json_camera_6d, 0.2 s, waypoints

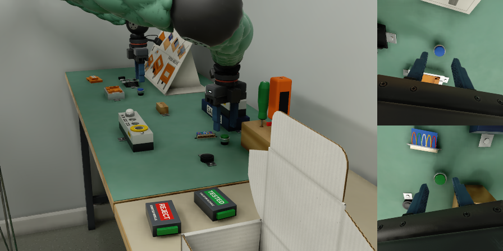R 104 -2 1300, 0 94 34, 83 -19 53, 48. L -189 -187 1776, 0 94 34, 33 32 -89, 48. Base. Camera 498, 0 -94 -34
{"right": {"position": [0.104, -0.002, 1.300], "rotation": [-0.557, -0.284, 0.780, 0.830, -0.186, 0.525], "gripper": 0.048}, "left": {"position": [-0.189, -0.187, 1.776], "rotation": [0.945, -0.112, 0.307, 0.327, 0.318, -0.890], "gripper": 0.048}, "base": [0.000, 0.000, 0.000]}

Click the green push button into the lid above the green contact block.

{"right": {"position": [0.104, 0.018, 1.307], "rotation": [-0.557, -0.285, 0.780, 0.830, -0.187, 0.525], "gripper": 0.048}, "left": {"position": [-0.189, -0.187, 1.776], "rotation": [0.945, -0.112, 0.307, 0.327, 0.318, -0.890], "gripper": 0.048}, "base": [0.000, 0.000, 0.000]}
